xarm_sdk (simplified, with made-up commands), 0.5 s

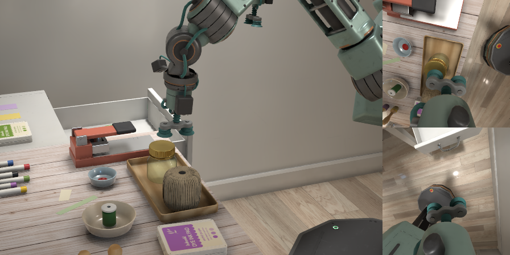R 458 -11 339, 0 14 -99, 70 -71 -10, 40. L 426 575 255, 5 5 -100, -75 -66 -8, 40. Camera -75 1671 824, 36 -84 -42, -92 -40 2
right.set_servo_cartesian([458.4, -11.1, 339.1, -174.2, -5.8, 43.9])
right.set_gripper_position(850)
left.set_servo_cartesian([425.8, 575.2, 254.7, -175.7, 0.3, -48.4])
left.set_gripper_position(850)

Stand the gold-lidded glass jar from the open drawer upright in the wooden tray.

right.set_servo_cartesian([458.4, -11.2, 339.2, -174.2, -5.9, 43.9])
left.set_servo_cartesian([420.8, 570.8, 302.4, -156.5, 0.9, -48.2])
